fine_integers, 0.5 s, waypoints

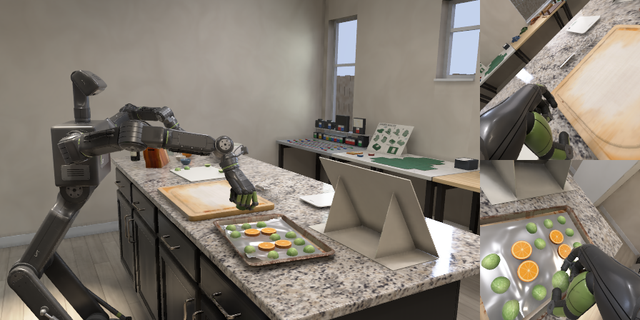R 636 -427 110, -10 18 -98, 68 -71 -20, 19, tips 17 22 107, 17 69 108, 6 44 66, -10 42 59, -22 40 54. L 442 271 186, -1 -7 -100, -100 -3 1, 29, tips 16 -16 107, 16 -78 107, 7 -44 74, -10 -41 66, -21 -39 59. Base. Camera 470 -1796 534, 11 98 -18, 99 -12 0
63639,-42662,11036,-27314,-10850,378,1941,1716,2212,10659,1692,6919,10795,637,4387,6612,-976,4150,5913,-2162,4008,5403,44190,27118,18629,22135,-21426,684,2928,1604,-1639,10675,1610,-7764,10739,658,-4371,7431,-1034,-4050,6632,-2117,-3918,5942,0,0,0

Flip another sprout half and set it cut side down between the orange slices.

66502,-49014,4875,-28917,-12064,185,1613,1659,2331,10581,1796,6544,10649,634,4388,6651,-986,4158,5946,-2137,4006,5417,43054,27756,17968,22240,-22228,6,2890,1597,-1642,10666,1612,-7736,10743,659,-4379,7388,-1043,-4057,6643,-2117,-3987,5885,1,17,3
